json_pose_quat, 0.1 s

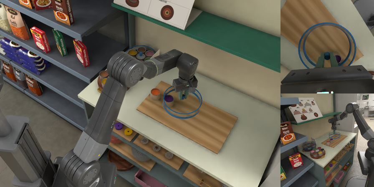R 459 463 136, 1 -1 -100, -91 -40 0, 17. Base. Camera 361 -458 1200, -8 65 -75, 99 12 0
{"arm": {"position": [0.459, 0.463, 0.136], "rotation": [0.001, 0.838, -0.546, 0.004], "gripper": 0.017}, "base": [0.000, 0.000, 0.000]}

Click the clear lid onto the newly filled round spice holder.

{"arm": {"position": [0.407, 0.486, 0.137], "rotation": [0.002, 0.838, -0.546, 0.002], "gripper": 0.010}}
